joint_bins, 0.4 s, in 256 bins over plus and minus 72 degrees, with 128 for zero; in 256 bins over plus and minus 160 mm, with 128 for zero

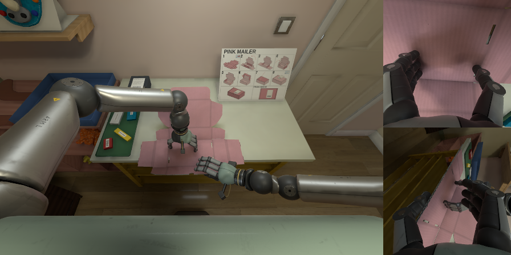R joints 42 63 -105 124 11 -6 39, 351 -52 68, 36 81 -47, 19 43 89, 63, tips 0 -43 145, 23 37 146, 0 38 146, -23 37 146. L joints 79 15 -108 87 -68 -9 73, 489 43 19, 0 -1 -100, -3 100 -1, 107, tips 0 63 145, 23 -61 146, 0 -62 146, -23 -61 146. Torso joints 794. Base. Head 0 55. Camera 123 -2 710, 57 0 -82, 0 -100 0

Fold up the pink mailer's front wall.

135 126 134 121 120 138 137 96 128 130 128 128 128 128 128 128 128 128 128 128 128 128 128 128 128 128 128 185 128 128 128 128 129 128 128 128 128 128 128 128 128 128 128 128 128 128
